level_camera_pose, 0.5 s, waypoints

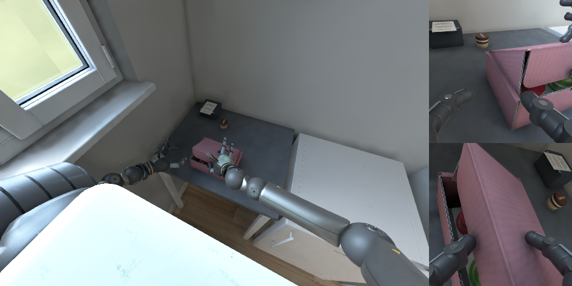R 5 671 430, -30 58 75, 59 -51 63, 53, tips 0 -36 145, 23 102 129, 0 35 146, -23 102 129. L -166 676 454, 72 28 64, 66 1 -75, 51, tips 0 32 145, 23 -100 131, 0 -37 147, -23 -101 131. Base. Head 26 52. Camera 784, 0 79 61, 100 0 0
R501668358470558575559449563053t500500500i500500500m500500500r500500500 L458669364572528564566501425051t500500500i500500500m500500500r500500500 B500500500 E500500

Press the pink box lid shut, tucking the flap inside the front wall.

R501671357470558576559449563043t500506500i500496503m500492499r500496503 L459669364572528564566501425046i500498498m500505500r500497497
